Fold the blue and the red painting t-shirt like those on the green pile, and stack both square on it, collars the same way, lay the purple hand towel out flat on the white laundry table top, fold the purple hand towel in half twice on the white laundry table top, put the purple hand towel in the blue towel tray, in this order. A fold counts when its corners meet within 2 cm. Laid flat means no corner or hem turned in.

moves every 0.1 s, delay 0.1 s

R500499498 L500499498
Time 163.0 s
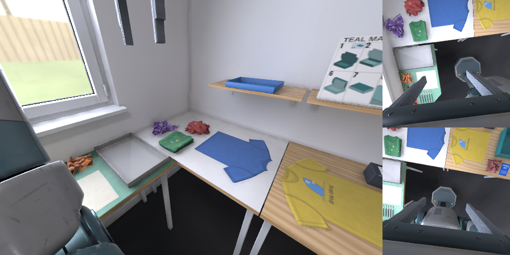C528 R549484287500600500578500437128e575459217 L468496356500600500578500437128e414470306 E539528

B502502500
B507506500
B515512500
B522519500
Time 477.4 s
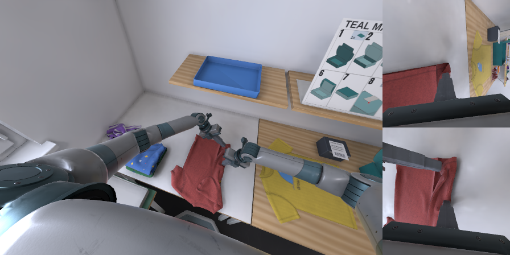C552 R549702337476595522588531465000e628610273 L553696363566573480570432480000e441627328 E518552

L502513497
hold
hold
hold
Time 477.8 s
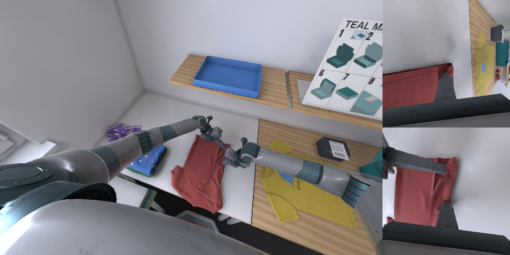C552 R549702336476595522588531465000e628610273 L554700363565573481571432480000e444629326 E518552

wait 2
L499500499500501499500
L499501500500502499500
L499501501500503500500
L499500502500504500500
L498499503501504500500
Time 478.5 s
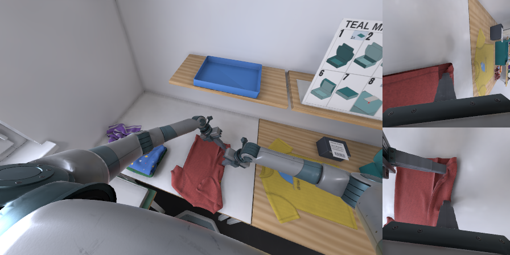C552 R549702337476595522588531465000e628610273 L554701363565573480570431479000e444629326 E518552

L497499504501505500500
L497499505500506500500
L497499506500507500500
L498499507500507500500
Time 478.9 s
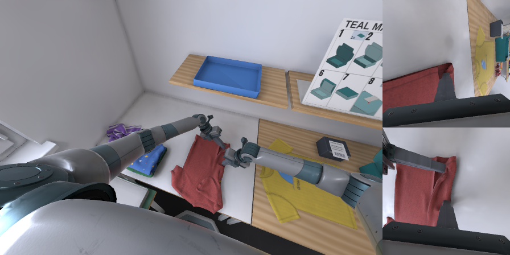C552 R549702337476595522588531465000e628610273 L553701364564573476568432474000e447627328 E518552

L498500507500508500500
L499499507500508500500
L499499507501508500500
L500499506501507501500
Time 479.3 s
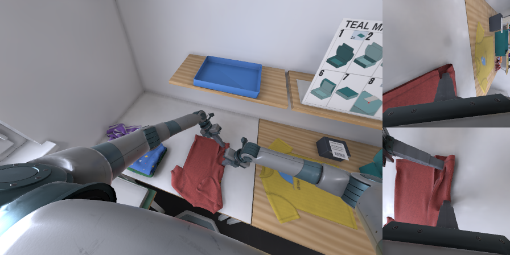C552 R549702337476595522588531465000e628610273 L553701367562573470565431469000e453624330 E518552

L499499507501506501500
L500500506500506501500
L499499505500505500500
L500499503500504500500
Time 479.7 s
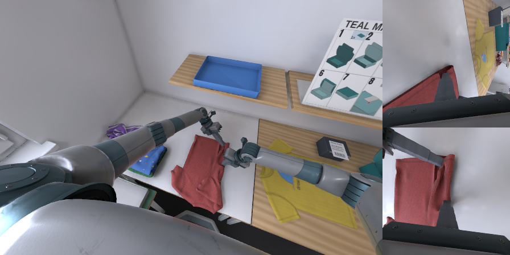C552 R549702336476595522588531465000e628610273 L553701369559573466563432463000e460621332 E518552

L499499502500504500500
L500499502
L500499502501502500500
hold
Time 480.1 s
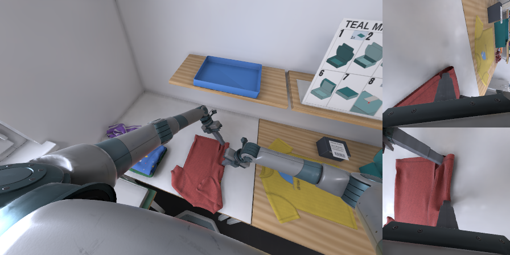C552 R549702336476595522588531465000e628610273 L553701371558573463561431461000e466618334 E518552

hold
hold
R500497498500500500515 L497492499500500500515
R499493498 L495485499500500501517
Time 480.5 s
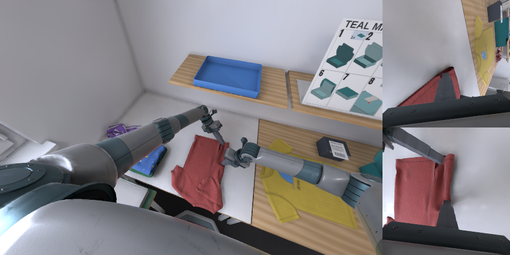C552 R549702336476594522588531465000e628610273 L553701371557573463561431460000e467617334 E518552

R499489498 L491485499501499503500
R497486498500500499504 L493486499502499504505
R495485498500500498500 L494488498504498506500
R494488497501500496507 L495490498505496509508
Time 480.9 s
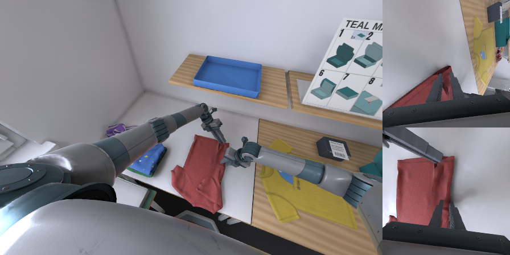C552 R548699336476595522588531465019e629609272 L551697371556575463563433460022e460618334 E518552

R490491496501499493500 L496492498507495512500
R487493494502499491509 L495493499508494515508
R482494492502498489500 L494494499509493517500
R478495491502498488508 L493495500510493519509
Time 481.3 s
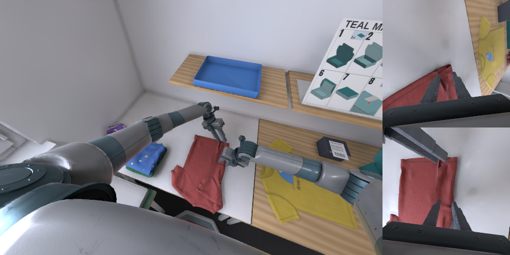C552 R546696335482596523590525466035e627609275 L550694371547584472573445459038e455617336 E518552

R475495490503498488500 L493496499510492519500
R474495490503499488507e467508524 L494497499511492519503
R476497490503499488500 L494500499511492518500e517487507
R479498492502499489500 L495502499511493517500e520489504
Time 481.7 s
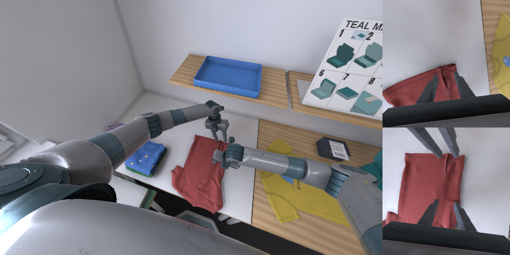C552 R538695332494597525594514468050e618611281 L548693371529595486586467461050e455613339 E518552

R484503493501499491500 L496508499511494514500
R488508494501500493500 L497513499511495512500
R491513494500501495500 L498516498510496509500
R493515495500501496500 L499515498508496508500
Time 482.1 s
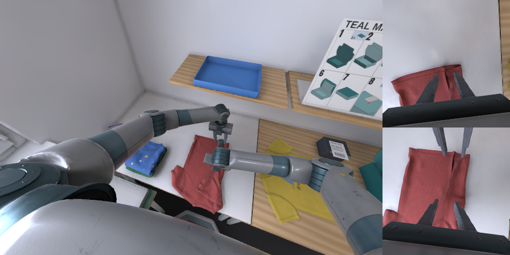C552 R532696330505596527595504469050e609614287 L547696371513599500593488465050e461611339 E518552

R494515496500501497500 L499514498507497506500
R496513497 L500511498505498505500
R497509498 L499507499504498503500
hold
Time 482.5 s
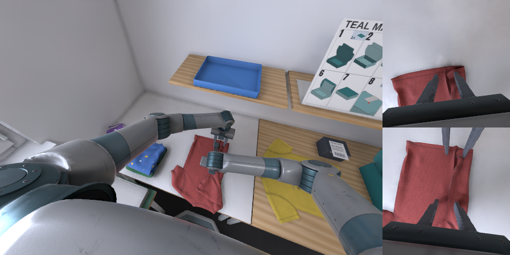C552 R530701328509596527595500468050e604618287 L546701370504600508595498468050e465613337 E518552

hold
hold
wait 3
R500501499 L499501499
R500502499 L499502499
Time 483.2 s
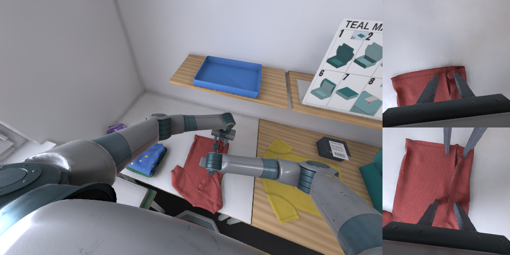C552 R530702328509596527595500468050e603618287 L547702370503599510595500469050e466613337 E518552

L499503499
R500501499500500500505 L500503499500500500504
R501501498 L501502499
R503501498500500500505 L502501499500500501504
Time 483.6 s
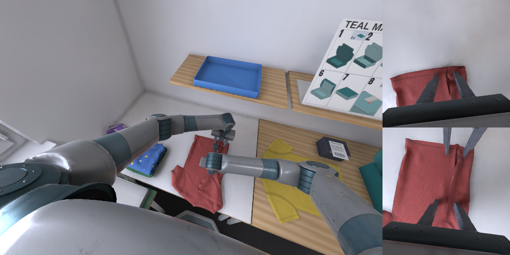C552 R530702329509596527595500468055e603618287 L547702371503599510595500469054e466614337 E518552

R504501498 L502501498
R505501498500500500506 L503501498500500501504
R505501498 L503501498
R505501497500500500505 L503501498500500500504
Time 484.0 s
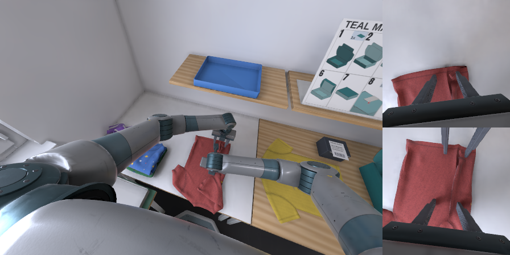C552 R531702328509596527595500468066e604618286 L548702370503599510595500469061e468614337 E518552

R504501497 L503501498
R504501497500500500506 L504501497500500500504
R504501497 L504501497
R505501498 L504500497
